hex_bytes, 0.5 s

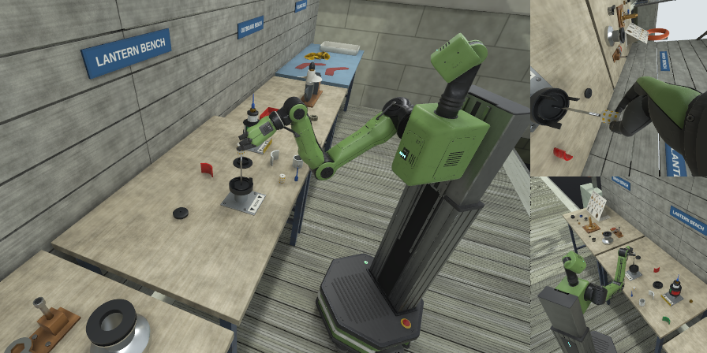R -52 524 883, -67 64 38, -49 1 -87, 10, tips 16 29 124, 16 63 126, 6 45 64, -10 42 56. Base. Camera 778, 3 59 80, 100 -5 0

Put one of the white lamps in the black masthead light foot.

8488018408018157FEFFF800800800800800800800800800800800800800800800
